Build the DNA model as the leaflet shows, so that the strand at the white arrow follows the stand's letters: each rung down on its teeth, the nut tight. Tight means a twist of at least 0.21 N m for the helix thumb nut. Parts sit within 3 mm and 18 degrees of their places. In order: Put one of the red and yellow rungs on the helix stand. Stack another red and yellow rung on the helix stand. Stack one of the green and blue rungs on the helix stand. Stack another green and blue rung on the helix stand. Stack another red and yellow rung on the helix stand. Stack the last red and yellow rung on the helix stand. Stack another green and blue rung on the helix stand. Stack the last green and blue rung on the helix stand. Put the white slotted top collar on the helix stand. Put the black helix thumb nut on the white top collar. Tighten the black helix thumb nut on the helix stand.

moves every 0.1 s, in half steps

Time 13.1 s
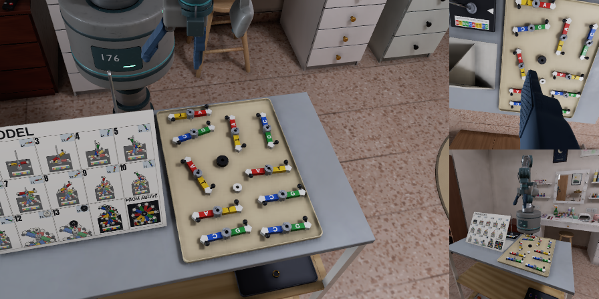C554 R494660420500600500600500507090e451554494

R498498502
E504492
E511476
E518462
E517463
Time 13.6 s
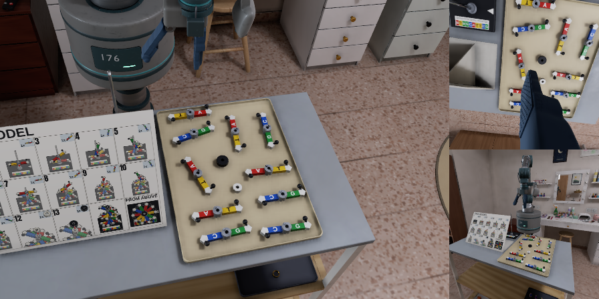C554 R494660420500600500600500507090e451554494

hold
hold
hold
hold
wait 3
R494482502500500500460
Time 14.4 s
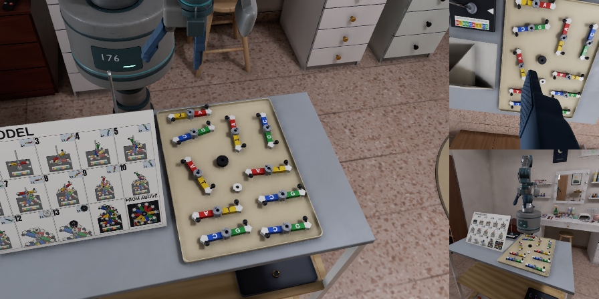C554 R494660420500600500600500507090e451554494

R486468501498500500460
R464468497496500500460
R441478491492502499460
R419484484482504499474
R405486481474504498500
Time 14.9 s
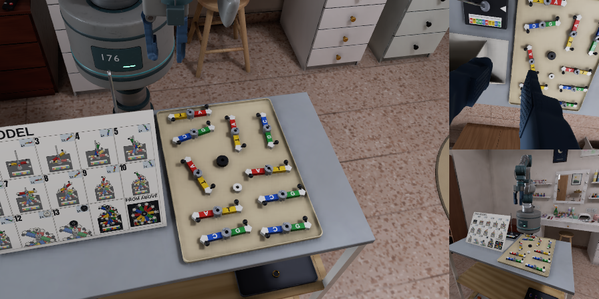C554 R486655418501600495600500506038e444551501

R403486482468506498500
R409488481466506500500
R415488482464506500500
R417488481464506501500
R414486482464506501500
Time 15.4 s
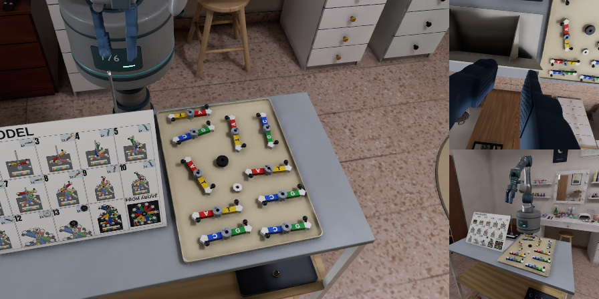C554 R459651412501593463600499501032e435548517

R412486481464506502500
R408486482464506502500
R406486481468506502500
R408486482476506502500
R416486484484504502500
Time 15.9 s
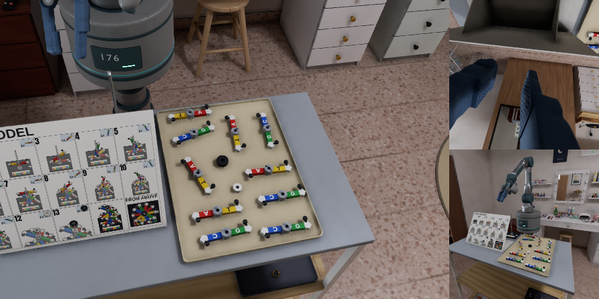C554 R435648407498579439600499496032e432547527

R436488490492504502500
R456488494496502502500
R476492499
hold
hold
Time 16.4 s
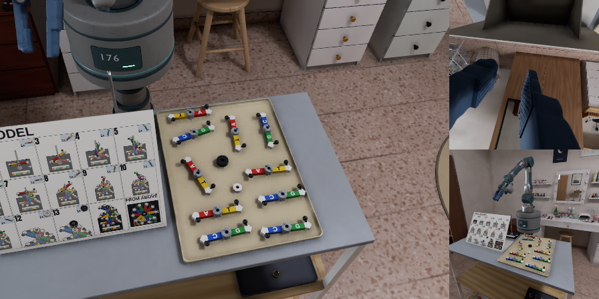C554 R425647405497577436600500495032e432547527

R500498502
hold
hold
R500496504
hold
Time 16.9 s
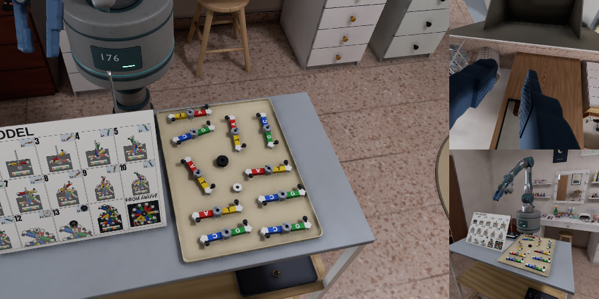C554 R425646405497577436600500495032e432547527

hold
hold
hold
B499506502
B496516504
B493527507
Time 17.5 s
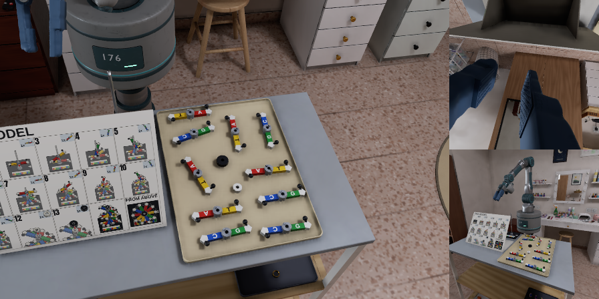C554 R426646405497577436600500495032e435547529

B490537510
B488546512
B486554514
B485560515
B484563517
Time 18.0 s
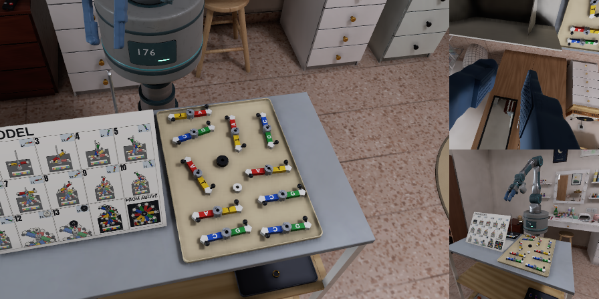C554 R459646415500577436600500500032e460547538

B483565517
B483564517
B484562516
B485557515
B487551513
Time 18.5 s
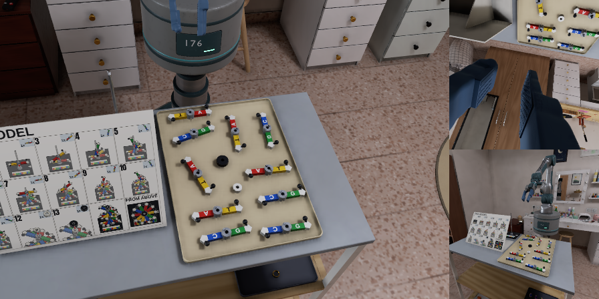C554 R499646429504577436600500506032e492547551

B489543511
B492533509
B495522506
B497511503
hold
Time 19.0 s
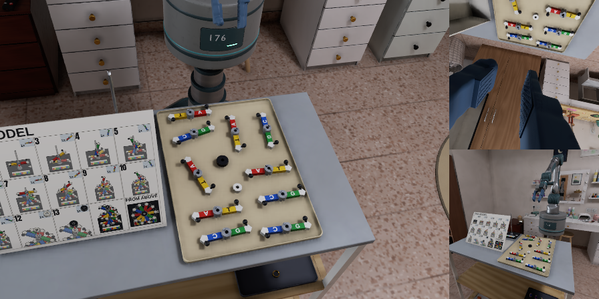C554 R517646436506577436600500509032e507547558

hold
hold
hold
R511508495
R521524486
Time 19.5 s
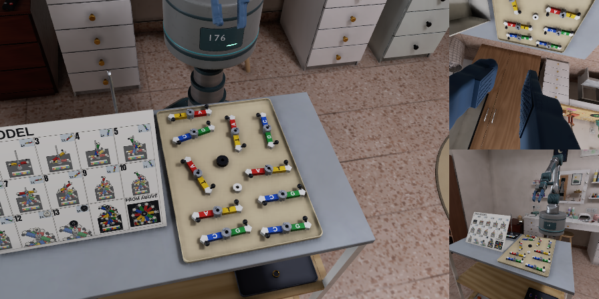C554 R518647435506577436600500509032e507547557

R535546475500498498500
R547560473500496496500
R555564471501494494500
R557558472499494492500
R547550473497496494500
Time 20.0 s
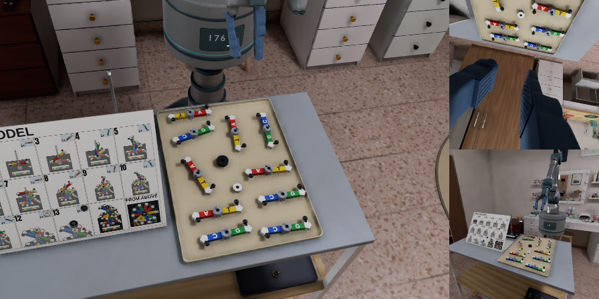C554 R529662427511577437599496512032e510549538

R533544473496500498500
R523552470496504504500
R519568470499508510500
R519586468503512512500
R523596466505518511500
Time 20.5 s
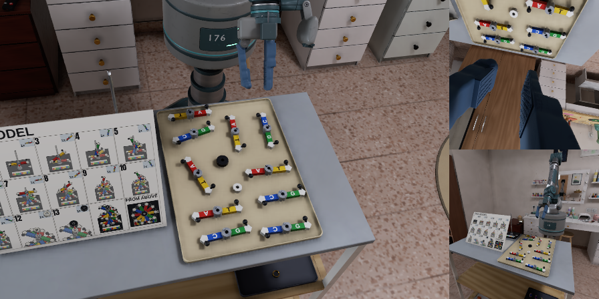C554 R536679418506577436600499508032e517556518

R527580468504528504500
R530554472498542500500
R530540472494552498500
R526540474494556499500
R520540476496560499500
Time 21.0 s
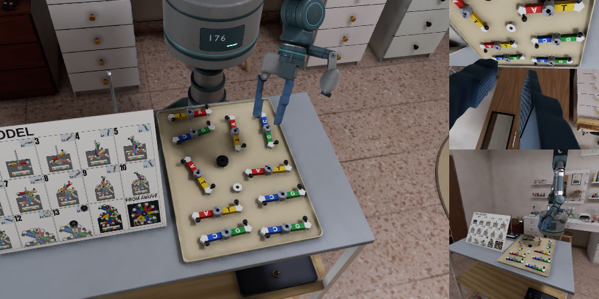C554 R544696410480576438595500469032e534569500

R518540478497562499500
R518540481497564499500
R514544485497564499500
R511548489500564500500
R508550489500564500500
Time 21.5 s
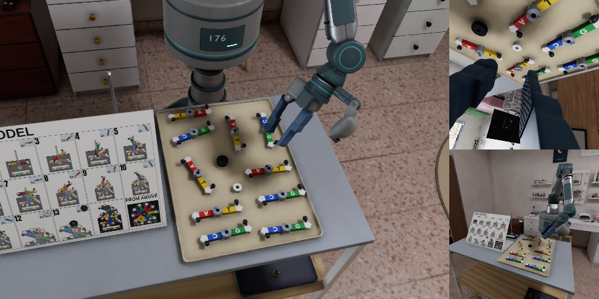C554 R548708404449576460561500421032e549589486

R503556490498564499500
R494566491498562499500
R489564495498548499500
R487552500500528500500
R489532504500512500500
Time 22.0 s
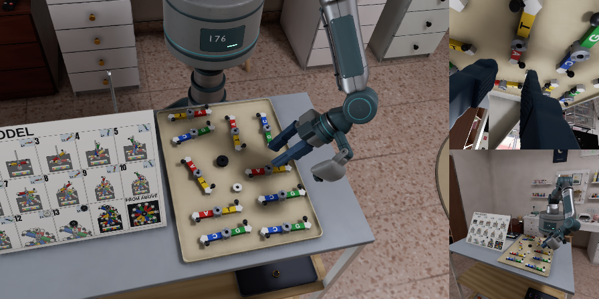C554 R548725402436576489517500402032e554613474

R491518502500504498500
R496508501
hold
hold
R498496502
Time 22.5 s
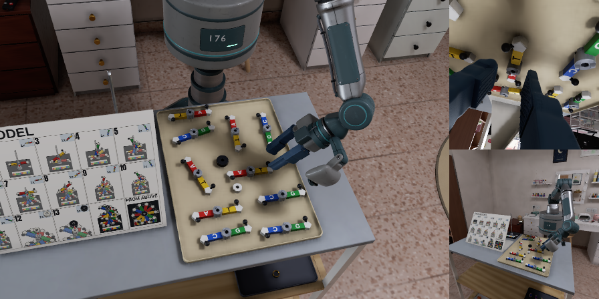C554 R547728403436577490515500401032e554616473

hold
hold
hold
R478498500
R456498497500498500500
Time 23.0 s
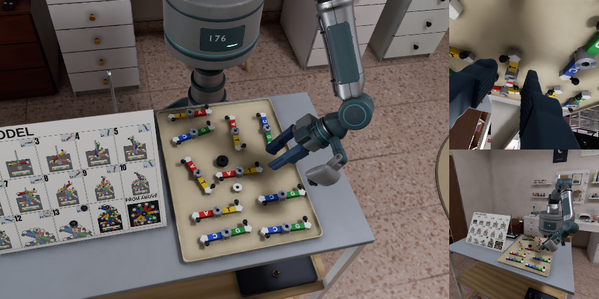C554 R545728402436576490516500401032e553615473

R436498493
R428498492500496500500
R436500493
R452498497
R472496499
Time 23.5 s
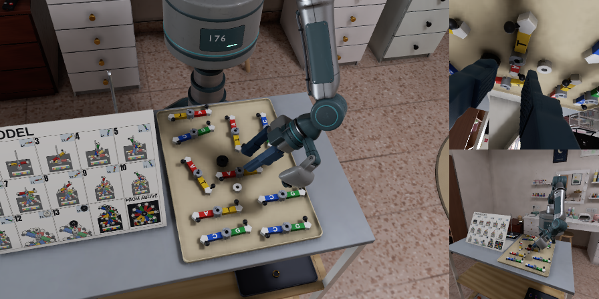C554 R530728400437577489518500402032e545611470

R486496499
R496498501
hold
hold
R490510500500498500500
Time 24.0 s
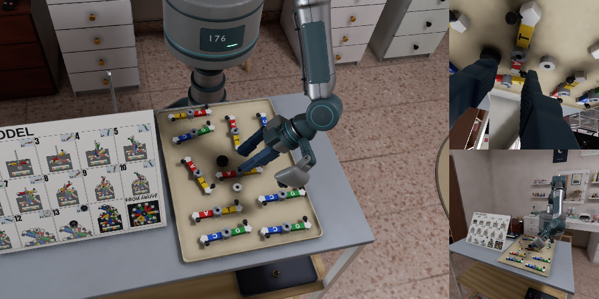C554 R528728400437576488518500402032e544611470

R480524498500496498500
R478534498
R482532496
R490528500
R496522501
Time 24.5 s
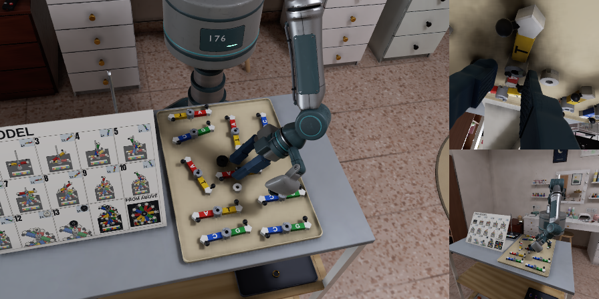C554 R524736399437577488519500402032e542616467

R500512502
hold
hold
R500496502500500500468
hold
hold
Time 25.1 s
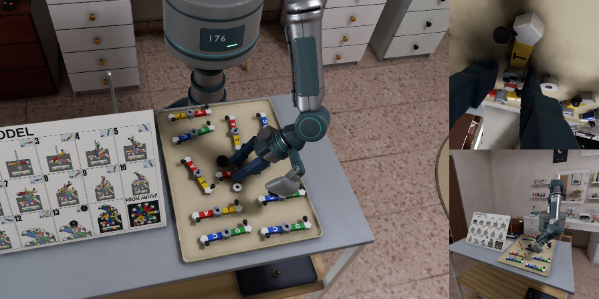C554 R524738399437577488519500402025e542617467

R498498502
hold
hold
hold
hold
R500480502
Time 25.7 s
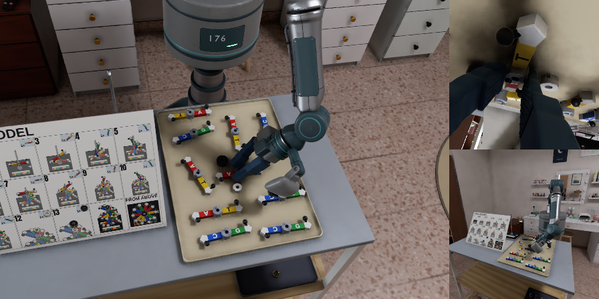C554 R524738399437577488519500402023e542617467

R498458500498498500500
R496434499498490500500
R492418498500480500500
R486402497500464500500
R481394494500450500500
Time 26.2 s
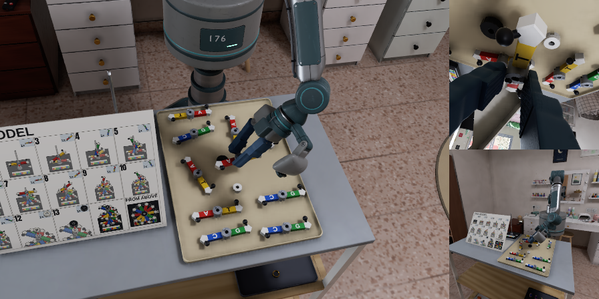C554 R522718398441577474540499408023e539600474

R476396495502442501500
R475404496502438501500
R479412496503436499500
R481416497501436498500
R482420498500436500500
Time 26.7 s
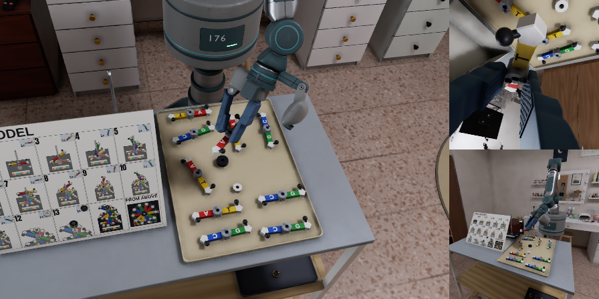C554 R517695397462577448581500441023e525574491

R480424499500434500500
R480428501502434499500
R476430505501436497500
R472434505498436499500
R469438510498434498500
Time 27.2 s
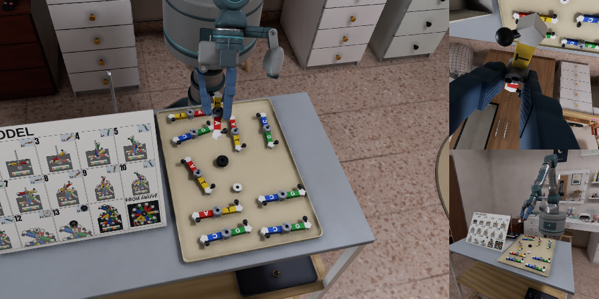C554 R510675397503576435600500506023e509560507

R462446516500434500500
R455454522502436500500
R450462524501436498500
R445472530501436498500
R441482534500436500500
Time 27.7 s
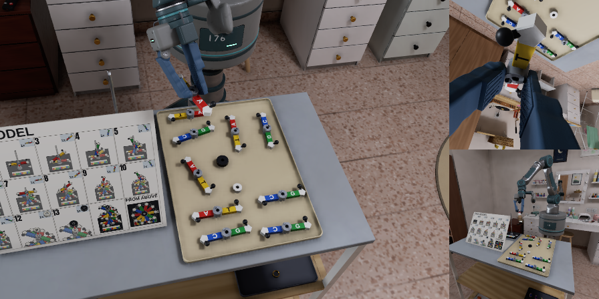C554 R497664404540576449578501562023e495559511

R438492539502434501500
R435500541503434500500
R433504541502436499500
R428506543502436499500
R424510545500434500500
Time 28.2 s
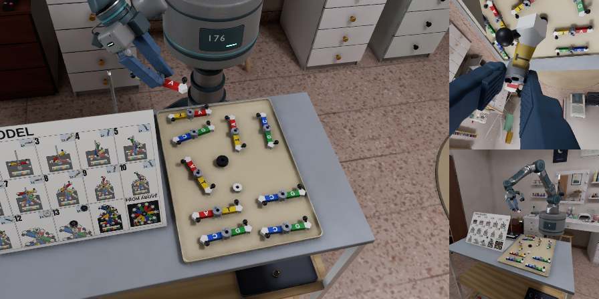C554 R478665415561577482528500596023e479568502

R416514545499434498500
R411516544500436498500
R415518540500446500500
R425518534500458500500
R445514526500476500500
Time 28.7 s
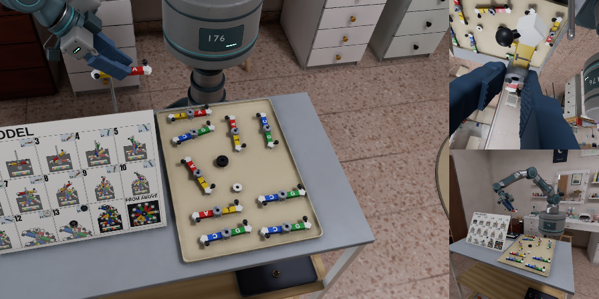C554 R456669426564576513480501598023e465583492

R464512516500490502500
R482508508
R491504504
R495502503
R497500503
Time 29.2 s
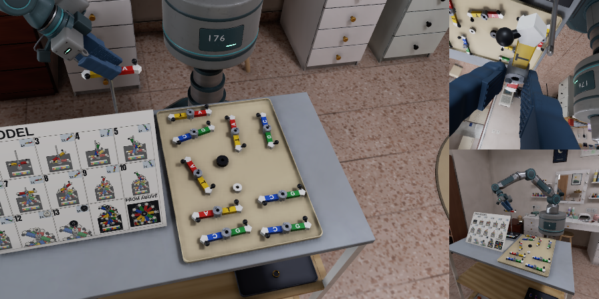C554 R451671428563577514478501597023e461586491

hold
hold
hold
R501498502500498500500
R501498506
R493500519502500500500
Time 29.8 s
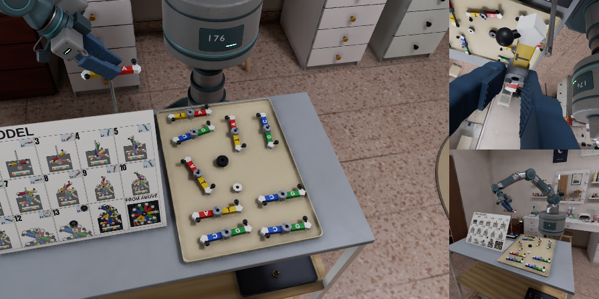C554 R451671428563576515477500597023e461586491

R486502532
R483506535501500502500
R487508530
R494512519
R500516508
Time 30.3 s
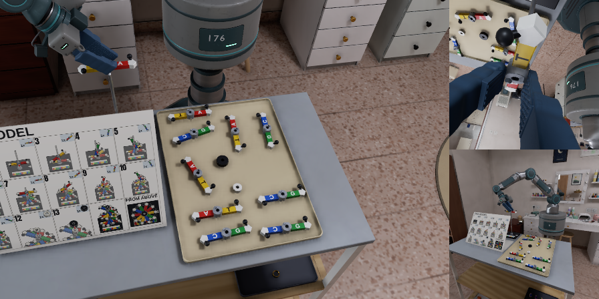C554 R447674435562577515477499597023e460585494

R501526502
R501538502
R501558504
R501576504
R501586502
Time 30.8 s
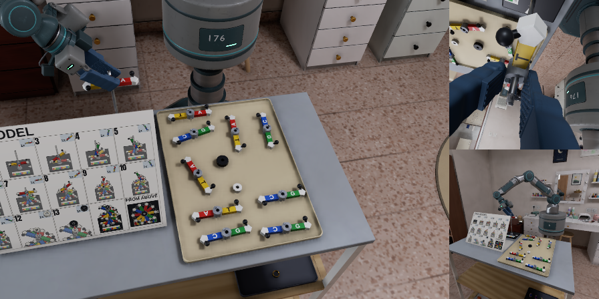C554 R447690435562577516477499597023e457590490

R501588502
R502588502
R501586502
R502586502
R502586502
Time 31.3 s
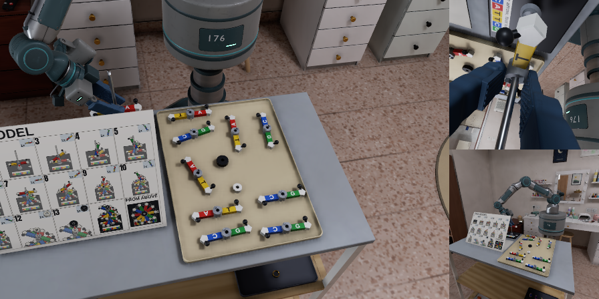C554 R447712435562577516477499597023e452603484

R501580502
R502568502
R502550502
R501536502
R501524502
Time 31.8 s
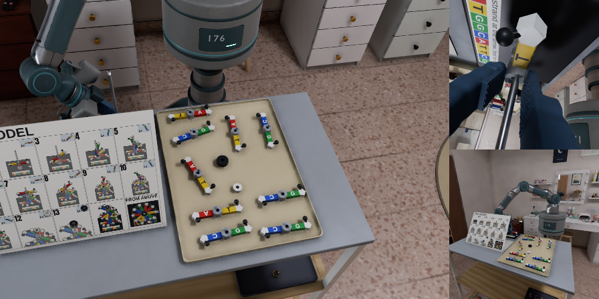C554 R447730435562577516477499597023e449614480

R501516504
hold
R501500502
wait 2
R501500502500500500510
hold
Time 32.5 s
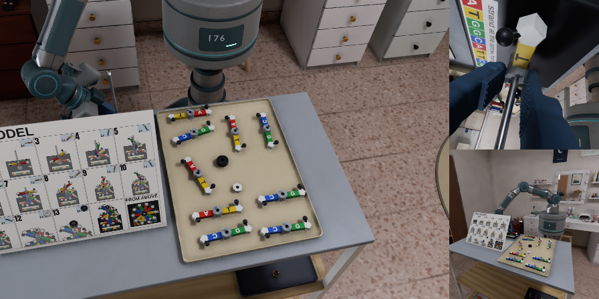C554 R447731435562577515477499597023e449616480

hold
hold
hold
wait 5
R503496503
hold
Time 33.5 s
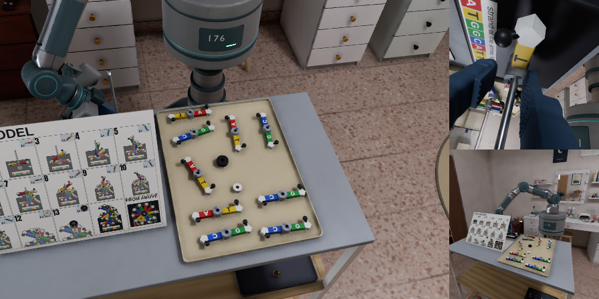C554 R447732435562577515477499597033e449616480

R503496503
hold
hold
R501496504
R496492507
R483482502
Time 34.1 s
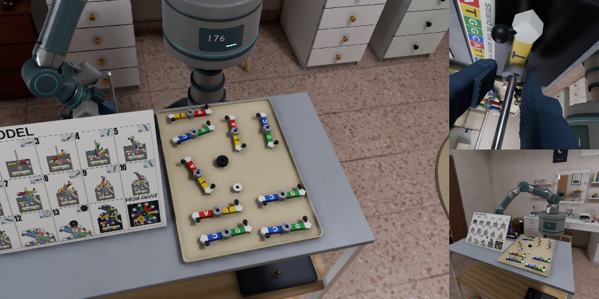C554 R447731435562577515477499597033e449615480

R466470494498500500500
R448454486498502500500
R439438481499506498500
R447420479499518498500
R464406480500530500500
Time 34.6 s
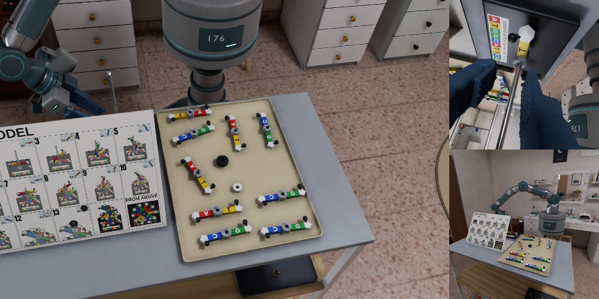C554 R433715431564576509486500599033e445614484

R483392481502536500500
R500388482502540500500
R509388478502546498500
R509388478500550498500
R510390474498550498500
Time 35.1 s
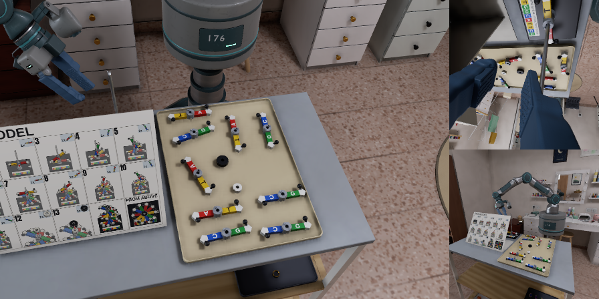C554 R433686424562576483528499596033e449593495

R517392469497552497500
R528400459497554497500
R539410451497556497500
R555428440495556496500
R567448433495558496500
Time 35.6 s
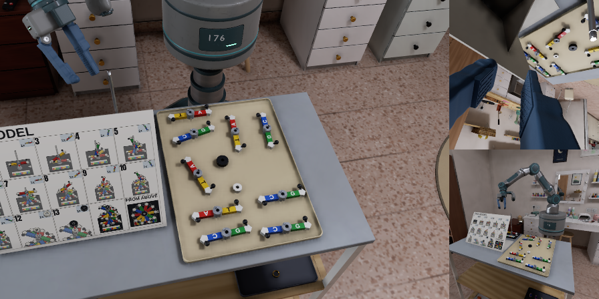C554 R443663410547574452572500570033e464572506

R575474431496562498500
R578494435497564500500
R577510437498564499500
R575516438496562498500
R573516435494562500500
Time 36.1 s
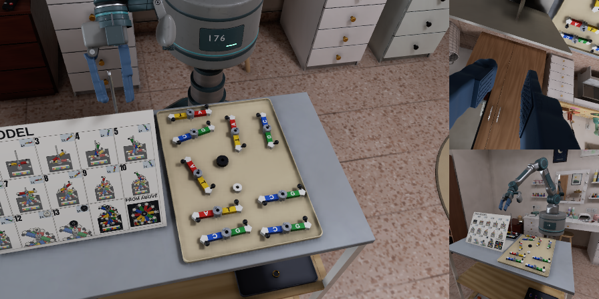C554 R463664392513572432598499518033e484563508

R571514435494560501500
R567516444494554501500
R560516452494548502500
R558520457496548502500
R568532457500554500500
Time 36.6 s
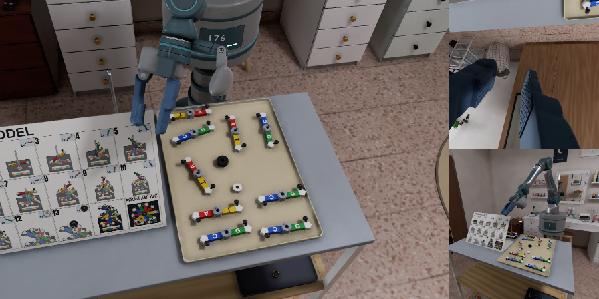C554 R479670378478569431595499468033e500566499

R577548464502558499500
R581558470503558501500
R580562475503556501500
R575568483500554500500
R570576490497552503500
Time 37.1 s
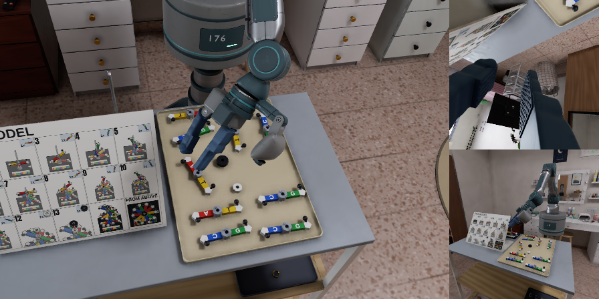C554 R498685371449571451569500428033e519584480

R566582497497550503500
R562586503498546503500
R556588505498542503500
R546592504498538504500
R524596500497532501500
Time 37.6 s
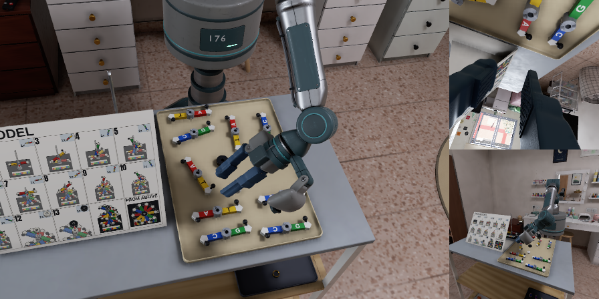C554 R515712370431569479529500404033e535616465

R504592499497524501500
R492570500500512500500
R489546502
R491522502
R495510503
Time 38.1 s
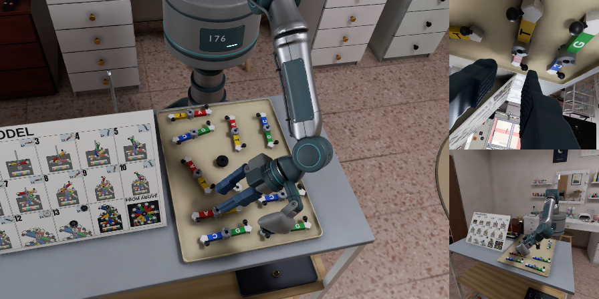C554 R514727370429569484521500402033e536635460

hold
hold
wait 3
R497498503
R495498503
hold
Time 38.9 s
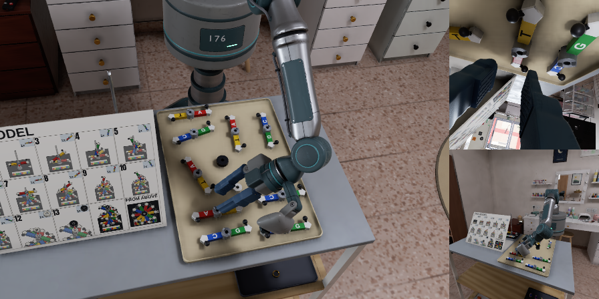C554 R513727370429569484522500402033e536635460

hold
hold
R494510501
R486526499
R482536500500498500500
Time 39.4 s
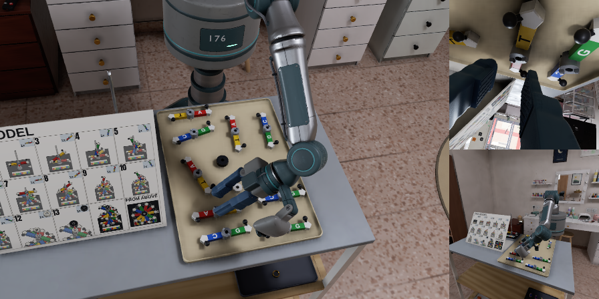C554 R511731369430569484522500402033e535638460

R485534501
R493530503
R498522501
R500512502
hold
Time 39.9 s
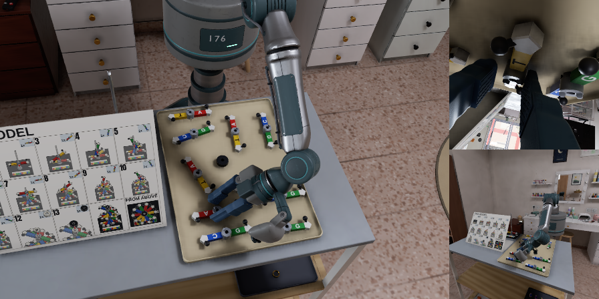C554 R510738369430569484522500403033e534644459

hold
R499496504500500498467
hold
hold
hold
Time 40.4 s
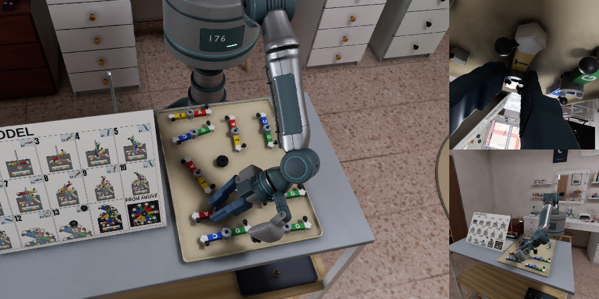C554 R510738369430570484522500403023e534643459

hold
hold
R498478501498500501500
R497458503
R497438514
R492430527
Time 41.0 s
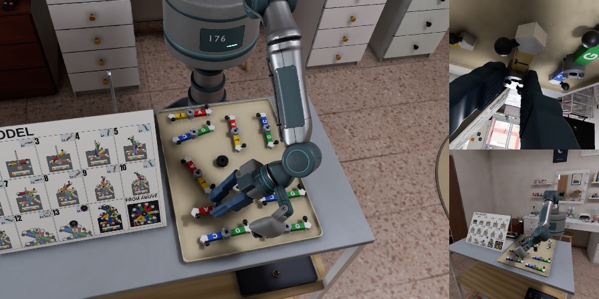C554 R510731370430569483523499403023e534635460

R486432544
R479446563
R474458578
R468462585
R459458587
